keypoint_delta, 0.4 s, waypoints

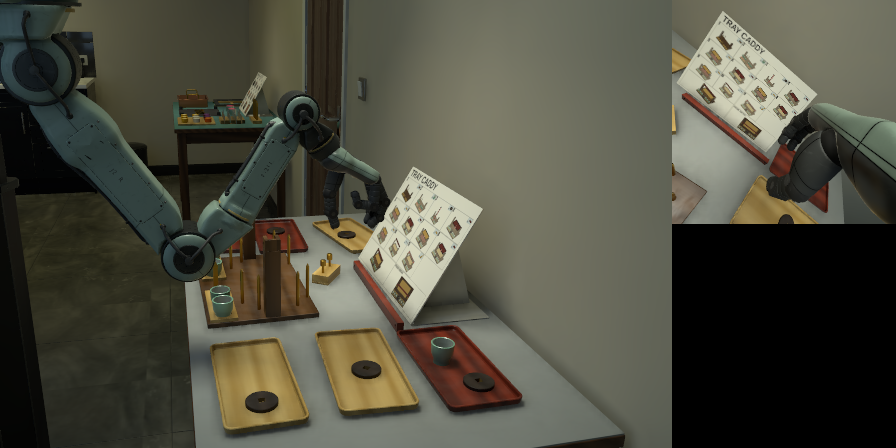R 43 396 1264, 0 100 -1, 95 0 31, 57, tips 19 18 148, 31 94 150, 8 95 150, -13 48 79. Base. Camera 648, 1 31 95, 100 -2 0

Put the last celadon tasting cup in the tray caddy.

R592577422504500504497500498t500500500i500500500m500500500r500500500 B500500500
